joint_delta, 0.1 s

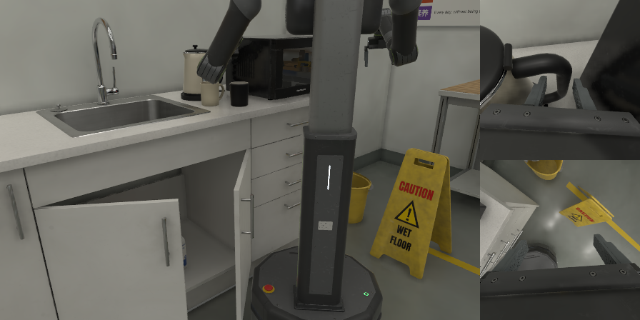R joints 35 18 88 14 -115 8, 590 -310 1055, 13 -9 -99, -5 -100 8, 110. L joints 3 31 114 -3 -71 -138, 539 445 1061, 71 41 -58, 49 -87 -1, 43. Torso joints 885. Camera -1280 169 1246, 93 10 -35, 10 -100 -1

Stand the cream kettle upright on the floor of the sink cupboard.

R500500501500500500500 L513493462497527495500
